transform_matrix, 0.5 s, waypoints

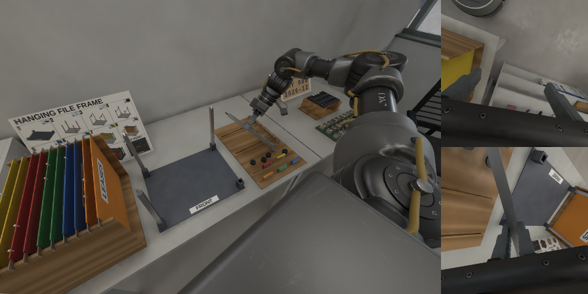R 484 -485 170, 10 58 -81, -51 73 46, 13. L 409 442 302, 0 0 -100, 0 100 0, 110. Base. Head -38 47. Camera 113 -49 641, 54 -42 -73, -62 -79 0
right matrix: -0.856 -0.506 0.101 0.484 -0.361 0.727 0.584 -0.485 -0.370 0.464 -0.805 0.170; gripper: 0.013
left matrix: -1.000 -0.001 -0.001 0.409 -0.001 1.000 0.000 0.442 0.001 0.000 -1.000 0.302; gripper: 0.110
base: 0.000 0.000 0.000
head: -0.664 0.820

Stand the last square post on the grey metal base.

right matrix: -0.454 -0.880 0.143 0.413 -0.303 0.303 0.903 -0.408 -0.838 0.367 -0.404 0.203; gripper: 0.000
left matrix: -1.000 -0.001 0.000 0.408 -0.001 1.000 0.000 0.442 0.000 0.000 -1.000 0.302
